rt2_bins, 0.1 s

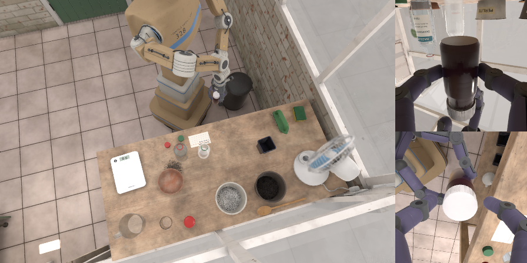R 409 -190 1046, 0 0 -100, 82 -57 0, 55, tips 0 -37 146, 0 35 146. L 407 -184 986, 34 -94 0, 94 34 0, 34, tips 0 25 145, 0 -26 146. Camera 608 -794 2291, -14 27 -95, 87 50 1

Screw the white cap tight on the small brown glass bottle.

0 128 128 128 128 128 128 146 128 128 128 128 126 128 128 128 128 128 128 128 216 128 128 128 128 128 128
